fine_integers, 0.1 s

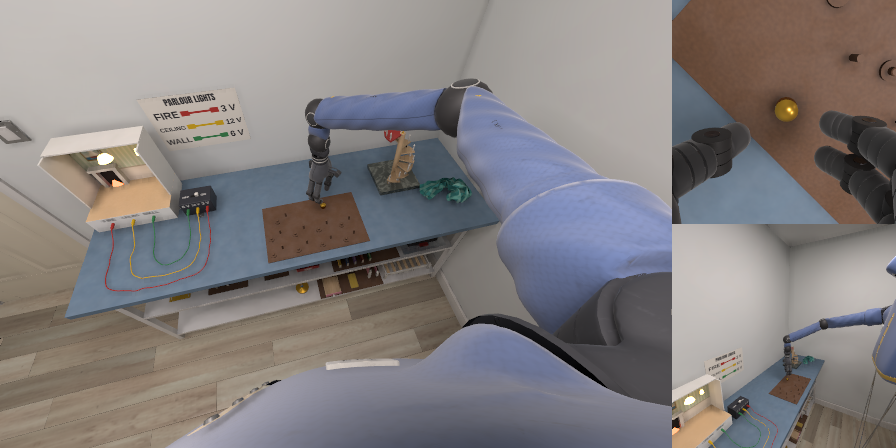R 875 -152 101, 0 1 -100, -71 70 1, 51, tips 0 -38 176, 15 36 178, -15 36 178. Base. Head -14 54. Camera 130 -23 934, 56 -14 -82, -25 -97 0
87484,-15224,10101,-12104,28952,115,5139,0,-3771,17602,1517,3647,17766,-1517,3589,17792,0,0,0,-2510,9482

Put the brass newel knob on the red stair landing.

87496,-15301,9942,-12103,28932,184,4708,0,-3471,17602,1517,3347,17766,-1517,3189,17792,1,3,1,-2507,9480
